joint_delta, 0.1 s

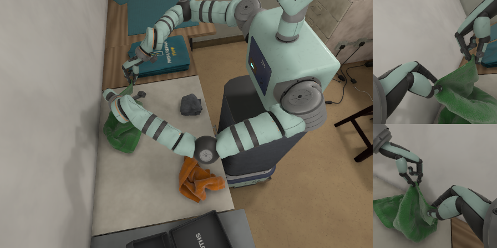R joints 70 56 -52 107 66 -76 101, 591 -117 1031, 19 36 -91, 98 -9 17, 0, tips 12 32 105, 14 44 106, 5 38 53. L joints 70 20 -29 64 84 -60 11, 657 -38 1030, 10 -45 -88, -69 61 -39, 0, tips 13 -33 103, 14 -45 104, 6 -38 53. Torso joints 249. Base. Camera 425 501 1648, -4 -51 -86, -98 17 -5

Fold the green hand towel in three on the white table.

R481459475533454432612500t502516494i503484493m500500500 L460515507515559471434501t501490496i502510496 B500500500
